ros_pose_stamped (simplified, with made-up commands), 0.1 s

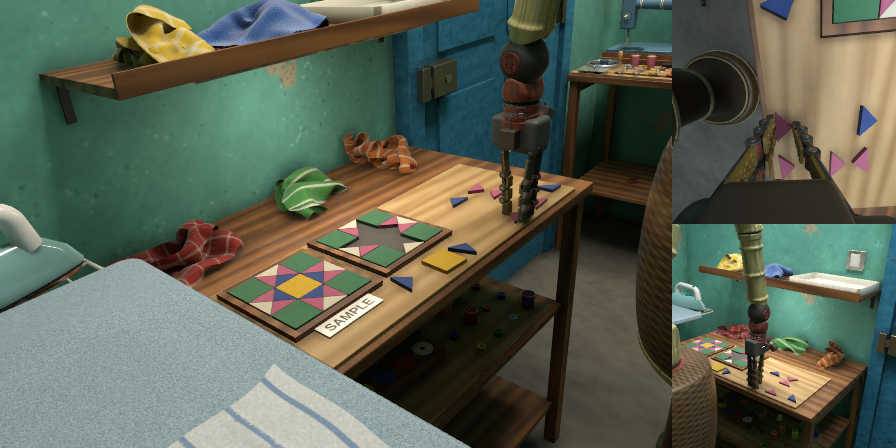R 450 11 794, 0 0 -100, 100 8 0, 26. Camera -150 893 1273, 72 -54 -43, -63 -77 -9
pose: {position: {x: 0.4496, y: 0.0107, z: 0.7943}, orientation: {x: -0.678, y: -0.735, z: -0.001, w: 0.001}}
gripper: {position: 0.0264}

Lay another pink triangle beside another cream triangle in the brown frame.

pose: {position: {x: 0.4512, y: 0.0153, z: 0.8068}, orientation: {x: -0.665, y: -0.747, z: 0.000, w: 0.001}}
gripper: {position: 0.0205}
